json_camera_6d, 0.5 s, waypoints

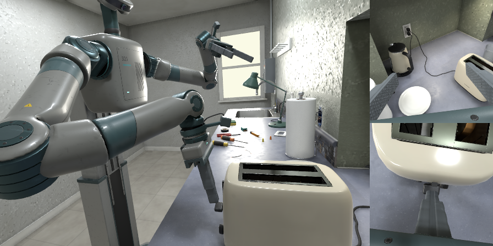R 77 201 538, 28 95 13, -30 22 -93, 0. L 239 -282 852, 55 55 -63, -78 7 -62, 128. Camera 1336, -9 -98 -20
{"right": {"position": [0.077, 0.201, 0.538], "rotation": [0.912, -0.222, -0.345, -0.298, 0.220, -0.929], "gripper": 0.000}, "left": {"position": [0.239, -0.282, 0.852], "rotation": [0.291, -0.835, -0.467, -0.782, 0.073, -0.619], "gripper": 0.128}}

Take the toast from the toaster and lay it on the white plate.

{"right": {"position": [0.059, 0.089, 0.512], "rotation": [0.912, -0.222, -0.344, -0.297, 0.219, -0.929], "gripper": 0.037}, "left": {"position": [0.239, -0.283, 0.852], "rotation": [0.290, -0.836, -0.466, -0.782, 0.074, -0.619], "gripper": 0.128}}
